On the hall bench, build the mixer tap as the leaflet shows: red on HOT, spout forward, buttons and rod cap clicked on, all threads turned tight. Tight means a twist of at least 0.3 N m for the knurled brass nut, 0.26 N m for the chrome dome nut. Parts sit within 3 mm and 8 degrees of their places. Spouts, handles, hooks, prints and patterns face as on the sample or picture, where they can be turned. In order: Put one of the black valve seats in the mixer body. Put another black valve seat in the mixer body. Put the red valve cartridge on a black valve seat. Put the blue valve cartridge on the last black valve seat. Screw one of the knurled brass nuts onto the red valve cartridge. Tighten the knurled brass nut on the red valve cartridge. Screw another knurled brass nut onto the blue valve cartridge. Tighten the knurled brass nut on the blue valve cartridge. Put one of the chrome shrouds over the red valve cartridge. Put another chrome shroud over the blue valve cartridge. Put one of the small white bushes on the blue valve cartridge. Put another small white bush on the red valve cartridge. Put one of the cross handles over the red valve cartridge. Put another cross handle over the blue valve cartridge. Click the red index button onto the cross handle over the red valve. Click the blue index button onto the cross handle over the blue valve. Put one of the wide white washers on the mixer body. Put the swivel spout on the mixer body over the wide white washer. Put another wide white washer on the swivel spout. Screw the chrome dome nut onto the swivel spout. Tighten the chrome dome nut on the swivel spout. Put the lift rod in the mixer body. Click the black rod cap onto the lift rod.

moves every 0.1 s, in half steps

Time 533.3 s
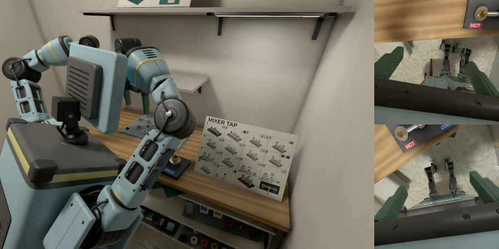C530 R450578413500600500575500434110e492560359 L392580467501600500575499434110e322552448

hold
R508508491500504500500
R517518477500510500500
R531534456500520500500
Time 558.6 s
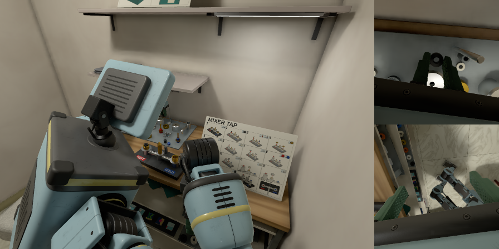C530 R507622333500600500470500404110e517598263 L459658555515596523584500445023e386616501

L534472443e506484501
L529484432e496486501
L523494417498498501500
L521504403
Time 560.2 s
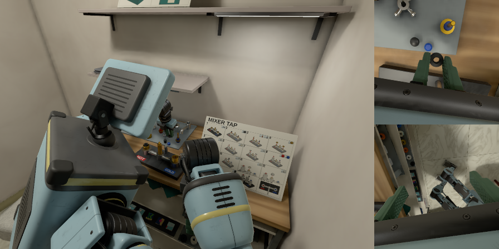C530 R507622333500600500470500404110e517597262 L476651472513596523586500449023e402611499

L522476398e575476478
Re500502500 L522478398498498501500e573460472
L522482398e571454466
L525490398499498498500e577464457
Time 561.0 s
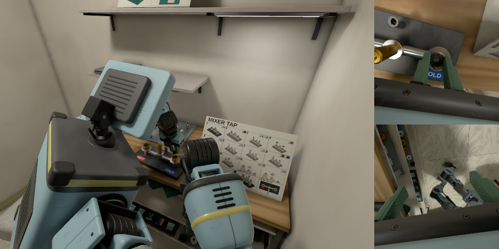C530 R507622333500600500470500404110e518598263 L485649434512597522587501451023e433601484

L505512475
hold
L500500500
hold
hold
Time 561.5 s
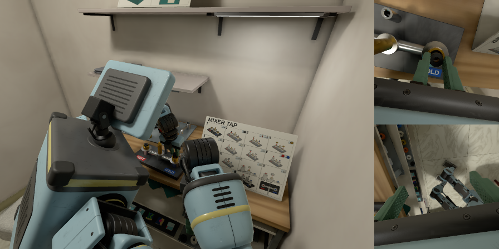C530 R507622333500600500470500404110e518598263 L486650430512597522587500452023e436602482

L500508500
L498516501
L498518501
L500514500
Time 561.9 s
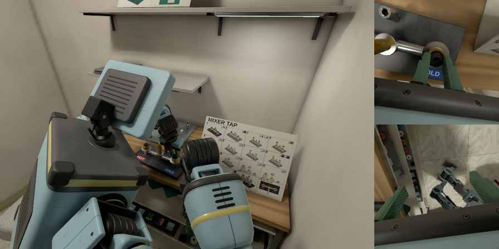C530 R507622333500600500470500404110e518598263 L486653430512597522587500452023e436604482

L500508500
hold
hold
L500502500500500500514
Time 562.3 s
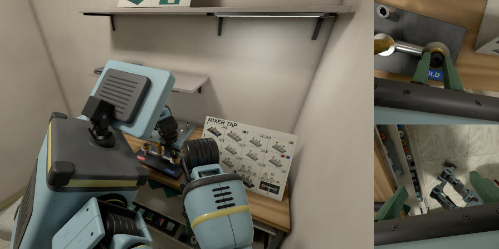C530 R507622333500600500470500404110e518598263 L486653430512597522587500452023e436604482

hold
hold
hold
L498492501500498500500
L498482504
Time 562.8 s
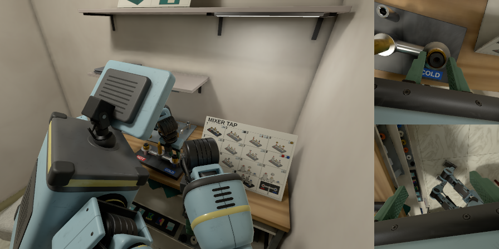C530 R507622333500600500470500404110e518598263 L486653430512597522588500452037e436604482

L496474519499492498500
L490472543496484498500
L482478566492478498505
L474488583491472497500e428502544
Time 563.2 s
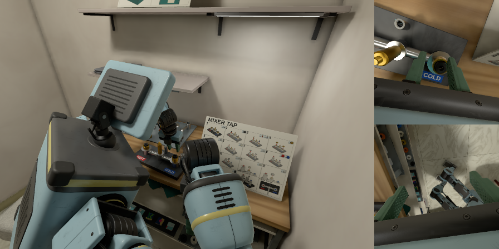C530 R507622333500600500470500404110e518598263 L484648439511597520592498461038e429603487

L468502592491468497500e416510547
L465514594489466498500e414516541
L463524595490466500500
L463526595490466500500
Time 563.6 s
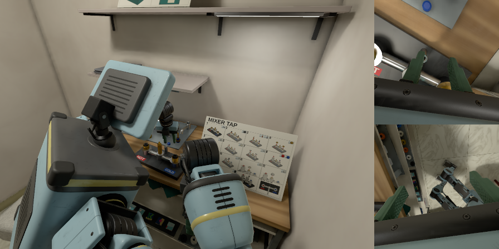C530 R507623333500600500470500404110e518598263 L477650456509598515598494482042e410606497

L465526594490466500500
L465528594491466501500
L466526596493466500500
L466524596493466500500
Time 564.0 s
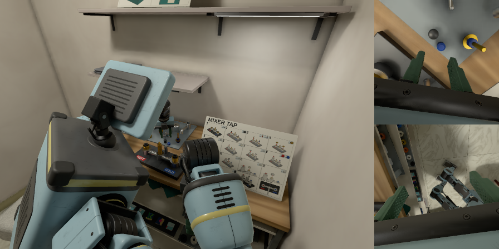C530 R507622333500600500470500404110e517598263 L469656479505599509599494511042e394612501

L467520597491466501500e445506504
L468516599492466503500
L467508597492466503500
L464498592493466505500
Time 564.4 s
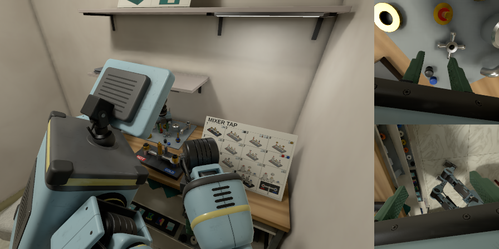C530 R507622333500600500470500404110e517597262 L462660501502600504593497536042e384613501

L468486580495472503500
L473484557497478502500
L484488533498486501500
hold
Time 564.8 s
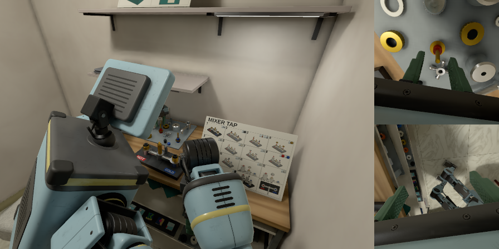C530 R507622333500600500470500404110e517597262 L456657514500600500585500552042e380613501

hold
L500500500
hold
L500508500
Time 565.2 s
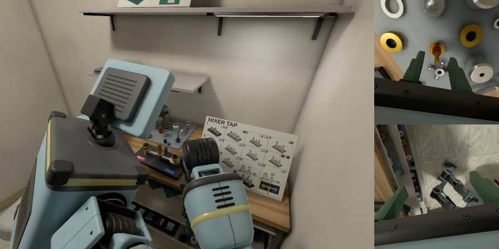C530 R507622333500600500470500404110e517597262 L456657514500600501585500552042e380613501

L502522499
L502534499
L500536500
L500532500
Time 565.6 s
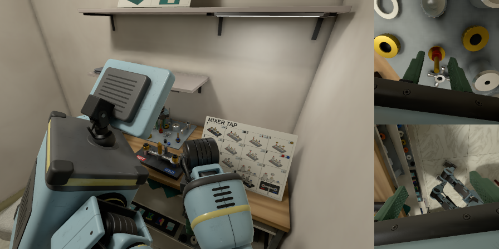C530 R507622333500600500470500404110e517597262 L456663514499600501585500552042e380615501

L502528499
L500520500
L500510500
hold
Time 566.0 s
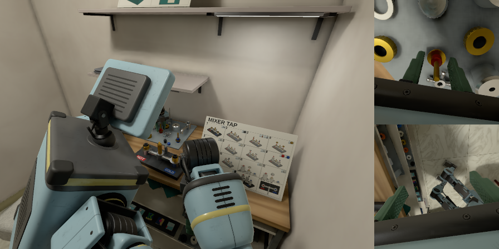C530 R507622333500600500470500404110e517597262 L456667514500600501585500552042e380617501

hold
L500500500502500499469
hold
hold
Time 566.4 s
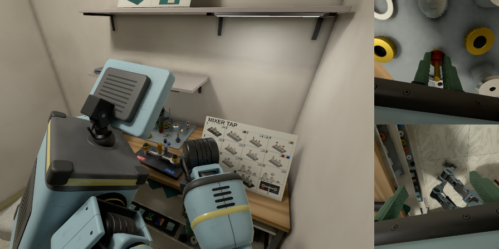C530 R507622333500600500470500404110e517597262 L456667514500600501585499552018e380617501

hold
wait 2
L500492500500500500493
L500480500
L500468500
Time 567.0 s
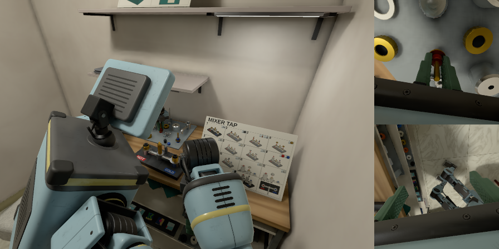C530 R507622333500600500470500404110e517597262 L456665514500600501585499552017e380616501

L500466500
L500474500
L502488499
hold
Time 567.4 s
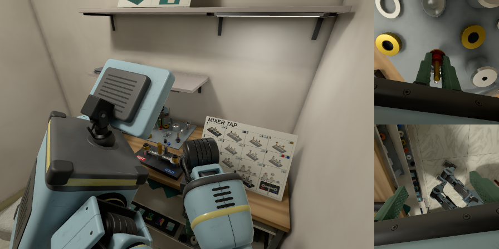C530 R507622333500600500470500404110e517597262 L456660514500600501585499552017e380615501

L500500500
hold
hold
L494498480
L490498456e483490500
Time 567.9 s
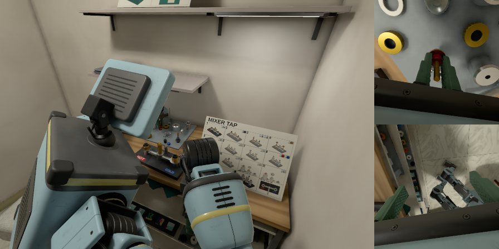C530 R507622333500600500470500404110e517597262 L455660511500600501585499552017e379615501

L483496429e479492497
L479490408
L477482399497500499500
L476476398
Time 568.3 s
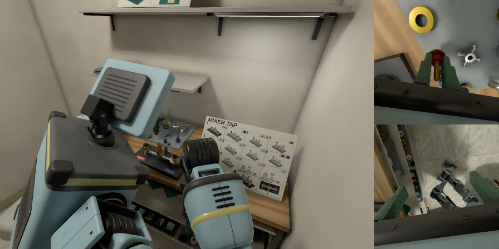C530 R507622333500600500470500404110e517597262 L451657492501600501585499552017e375613501

L480462400
L481454401
L481450404
L482450410e523470499
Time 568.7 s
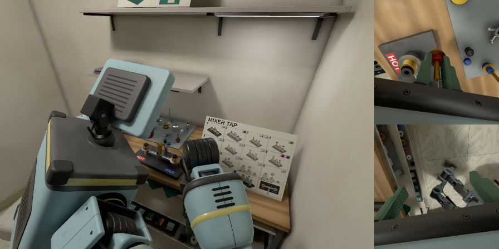C530 R507622333500600500470500404110e517597262 L447648471501600501585499552017e376611501

L484464419
L485482428
L488502440
L491512455
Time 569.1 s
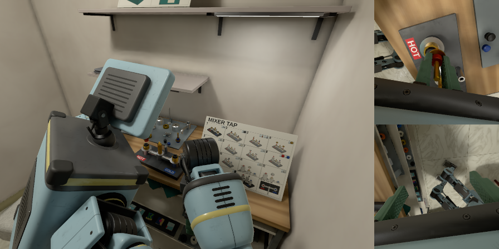C530 R507622333500600500470500404110e517597262 L444645458501600501585499552017e381606501

L495510475
hold
hold
hold
L501508502
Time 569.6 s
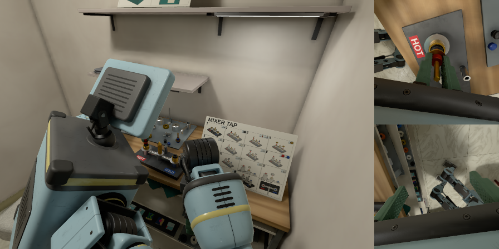C530 R507622333500600500470500404110e517597262 L443646455500600500585499552017e383607501

L499518503
L499520503
L500518500
L500520500
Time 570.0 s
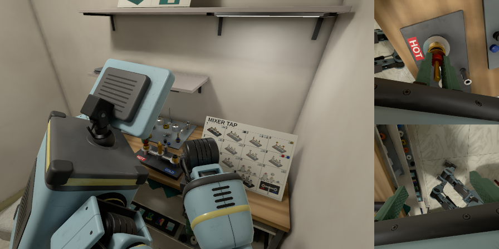C530 R507622333500600500470500404110e517597262 L443649455500600500585499552017e382608501

L500524500
L500524500
L500524500
L500524500
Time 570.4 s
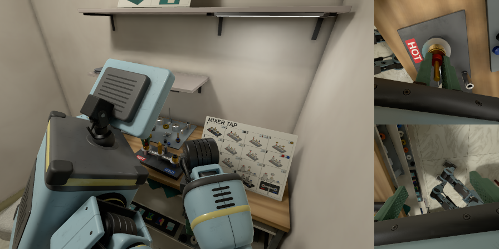C530 R507622333500600500470500404110e517597262 L443653455501600501585499552017e382610501

L500524500
hold
L498524501
hold
hold
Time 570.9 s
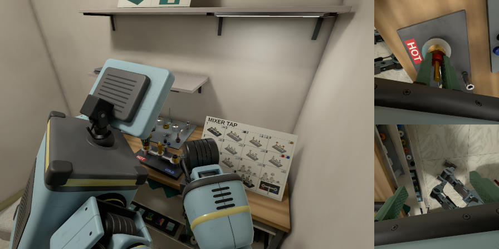C530 R506622333500600500470500404110e517597262 L443653455501600501585499552017e382610501

L498518501e500500500
L500512500e500498500
L500508500e499498498
L498502501498500501521
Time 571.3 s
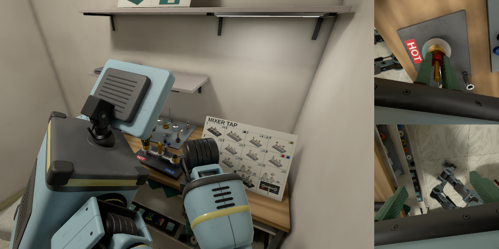C530 R507622333500600500470500404110e517598262 L443653455501600501585499552017e382609501

hold
hold
hold
L502496499
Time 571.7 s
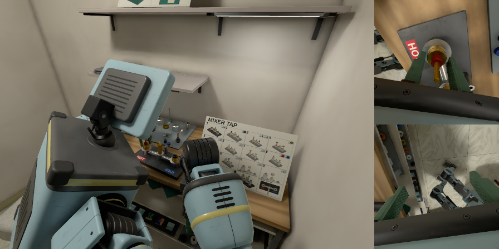C530 R507622333500600500470500404110e517598262 L443654455500600500585500552038e381609501

L502480499
L500464500
L500450500
L500444500
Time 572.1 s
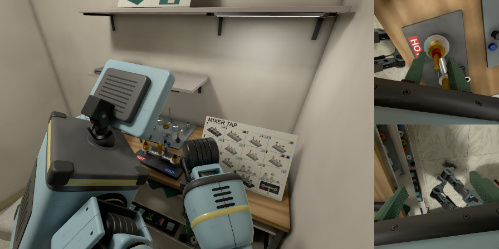C530 R507622333500600500470500404110e517598262 L443647455500600500585500552038e382607501

L506448501
L511458502
L531468506
L547478509501500502504
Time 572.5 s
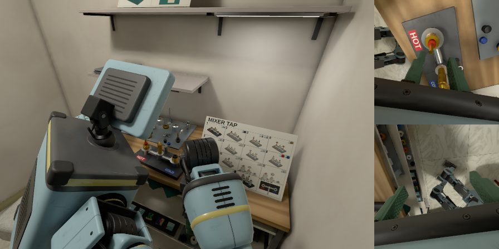C530 R506622333500600500470500404110e517598262 L448636456500600500585500552038e386603500

L557496512e547488495
L560516517
L568538521
L575556524
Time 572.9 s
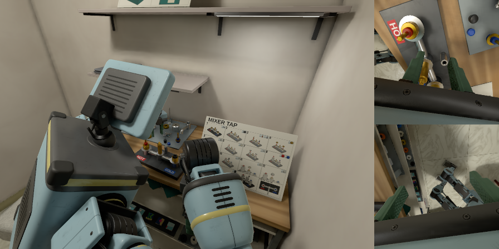C530 R506622333500600500470500404110e517598262 L462641460499600500585501552042e396603499

L579562531
L581560534
L583556540e551520489
L581552544e545516488
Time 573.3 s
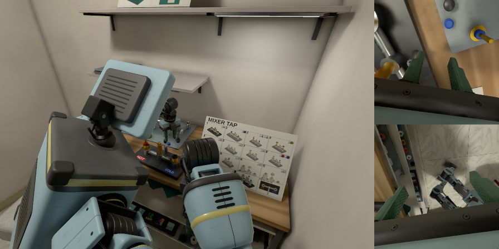C530 R507622333500600500470500404110e517598263 L479654467499600500585501552042e408609498

L568542550
L553534556
L531524559
L512514560
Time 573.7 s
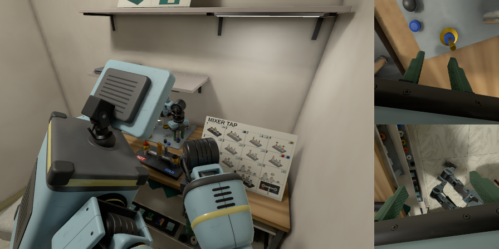C530 R507622333500600500470500404110e517598263 L488660477499600500585501552042e414612496

L497506556
L490502546
L491500526
hold
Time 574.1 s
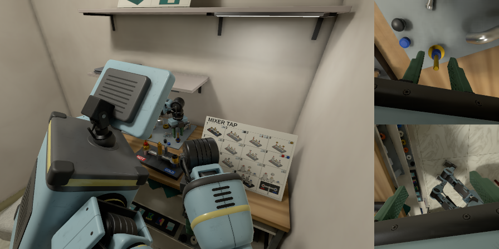C530 R507622333500600500470500404110e517598262 L487661487499600500585500552042e411613497

L500500500
hold
L500502500
L500512500
L499522498
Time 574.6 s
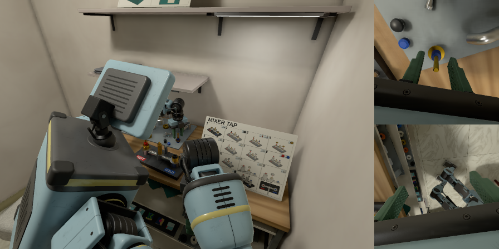C530 R507622333500600500470500404110e517598262 L487663487499600501585500552042e411613497

L499528498501500497500
L500526500
L500516500500500500500
hold
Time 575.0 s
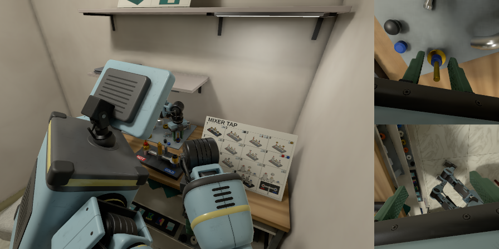C530 R507622333500600500470500404110e517598262 L487667487500600501585499552042e410616497

hold
L500500500500500500469
hold
hold
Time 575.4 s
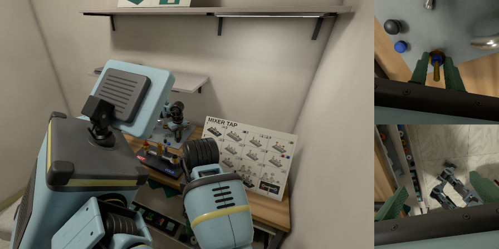C530 R507622333500600500470500404110e517598262 L487667487500600501585499552020e410616497

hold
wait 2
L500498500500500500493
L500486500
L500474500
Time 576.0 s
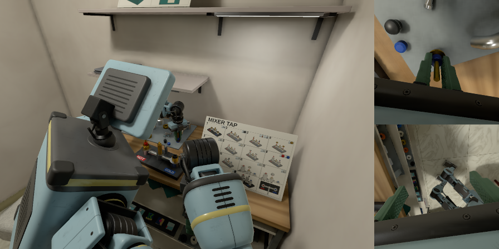C530 R507622333500600500470500404110e517598263 L487666487500600501585499552017e410615497

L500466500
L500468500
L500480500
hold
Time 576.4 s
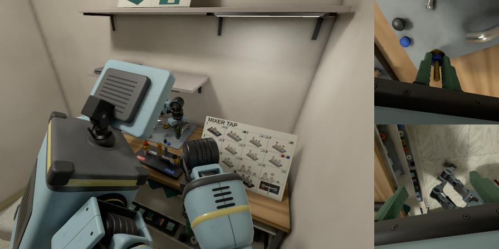C530 R507622333500600500470500404110e517598263 L487660487500600501585499552018e410613497

hold
hold
L498500479
L496500459e502492499
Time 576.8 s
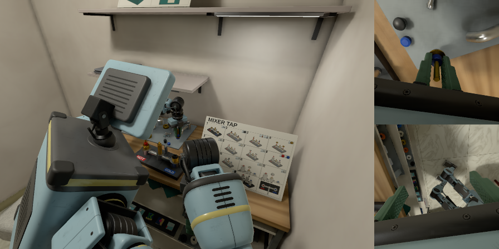C530 R507622333500600500470500404110e517598263 L487660485500600501585499552017e410613497

L494494431
L495486411
L496476401
L497464403
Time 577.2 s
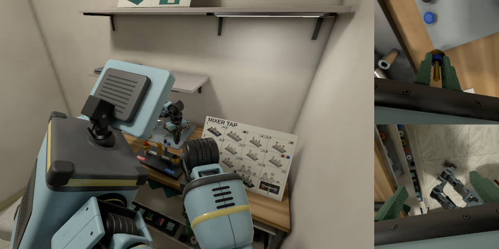C530 R507622333500600500470500404110e517598262 L486657468500600501585499552017e414610496

L499456406
L501452410
L501452412
L500456415e541464472
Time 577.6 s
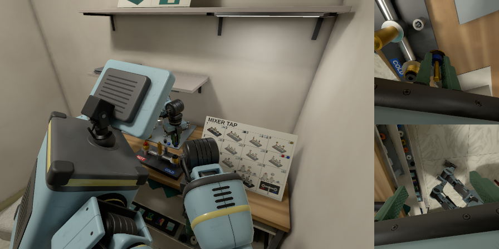C530 R507622333500600500470500404110e517598263 L486647448501600501585499552017e422605491

L500472422
L500492432
L501508444
L501514458
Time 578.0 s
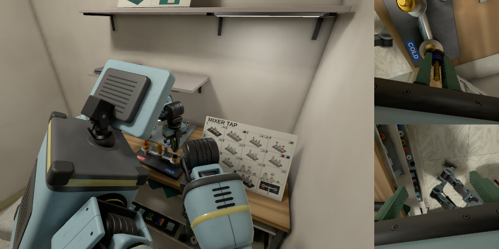C530 R507622333500600500470500404110e517598263 L486644433500600501585499552017e430601486

L499510477
L500504493
hold
hold
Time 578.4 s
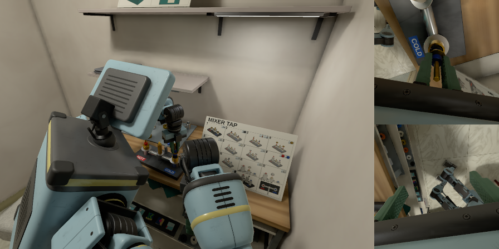C530 R507622333500600500470500404110e517598262 L486646430500600501585499552017e432602485

L500508500
L500518500
L501520502
L501518502
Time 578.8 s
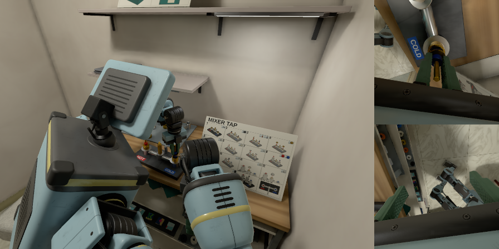C530 R507622333500600500470500404110e517598262 L486648430500600501585499552017e432603485

L500522500
L500526500
L500526500
L500526500
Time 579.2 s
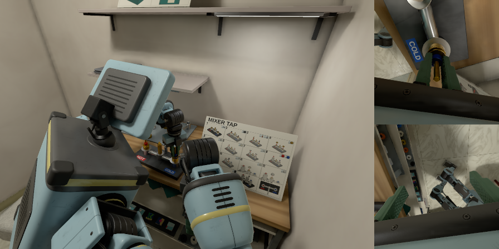C530 R506622333500600500470500404110e517598262 L486652430501600501585499552017e432605486

L501526502
L501524502
L501524502
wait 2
L501518502
L501512502
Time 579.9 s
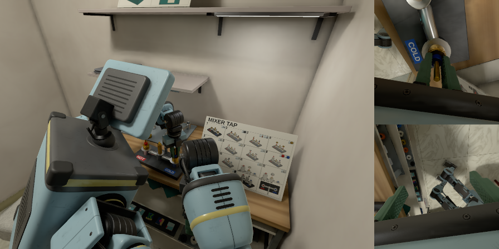C530 R506622333500600500470500404110e517598262 L486653430501600501585499552017e432606486

L501508502
L501502502498500501521
hold
hold
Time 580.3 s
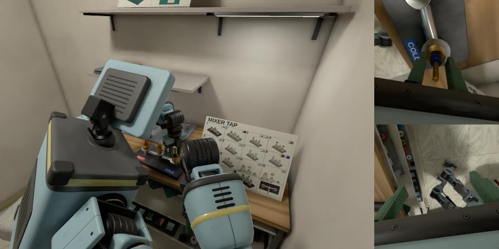C530 R507622333500600500470500404110e517598262 L486654430500600500585500552038e432606486

hold
L499496498
L499480498
L500462500
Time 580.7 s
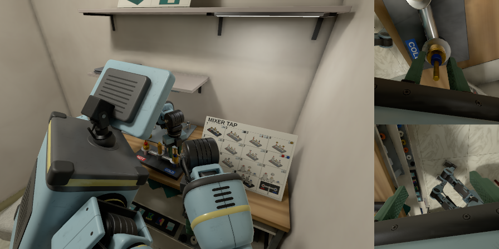C530 R507622333500600500470500404110e517598262 L486653430500600500585500552038e432606486

L500448500
L500444500e498466494
L498452504500498500500e497470495
L495466511500492500500e489480502
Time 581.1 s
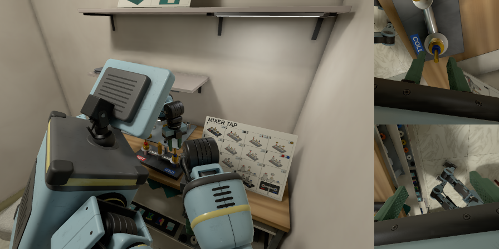C530 R507622333500600500470500404110e517597262 L486641430500600500585500553038e431599485

L487484531501476502500e476492514
L478494553500460500520e456498528
L473512574500446500500e440504536
L472524587500434500500e432514539
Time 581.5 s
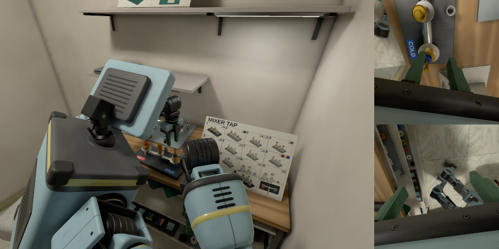C530 R507622333500600500470500404110e517598262 L482639441500600500568500574038e423599490

L469536589500430500500e428520537
L465542587500428500500
L454540582500428500500
L444536577501428502500
